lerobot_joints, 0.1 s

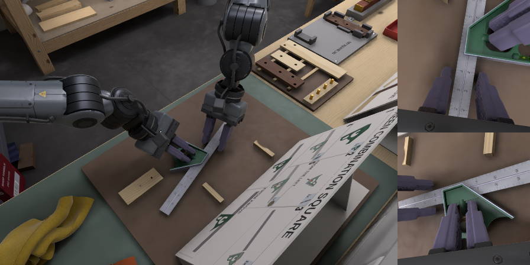R joints 69 37 -98 103 -30 -26 -53, 526 -30 34, 44 47 -77, 25 -88 -39, 13. L joints 88 27 -116 87 -37 6 -103, 543 50 28, 12 -43 -90, -96 -26 0, 36. Torso joints 623. Base. Camera 850 -277 622, -47 42 -78, 68 73 -1
{"right_j1.pos": 69.2, "right_j2.pos": 37.2, "right_j3.pos": -98.1, "right_j4.pos": 102.7, "right_j5.pos": -30.0, "right_j6.pos": -26.5, "right_j7.pos": -53.3, "right_grip.pos": 14, "left_j1.pos": 87.7, "left_j2.pos": 26.5, "left_j3.pos": -116.5, "left_j4.pos": 86.9, "left_j5.pos": -36.9, "left_j6.pos": 5.6, "left_j7.pos": -102.9, "left_grip.pos": 38, "t1.pos": 622.7, "forward.pos": 0.0, "left.pos": 0.0, "turn_left.pos": 0.0}

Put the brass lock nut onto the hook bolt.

{"right_j1.pos": 69.4, "right_j2.pos": 37.0, "right_j3.pos": -98.0, "right_j4.pos": 102.7, "right_j5.pos": -30.8, "right_j6.pos": -26.5, "right_j7.pos": -52.8, "right_grip.pos": 30, "left_j1.pos": 87.7, "left_j2.pos": 26.5, "left_j3.pos": -116.5, "left_j4.pos": 87.0, "left_j5.pos": -37.0, "left_j6.pos": 5.6, "left_j7.pos": -102.8, "left_grip.pos": 38, "t1.pos": 622.6, "forward.pos": 0.0, "left.pos": 0.0, "turn_left.pos": 0.0}
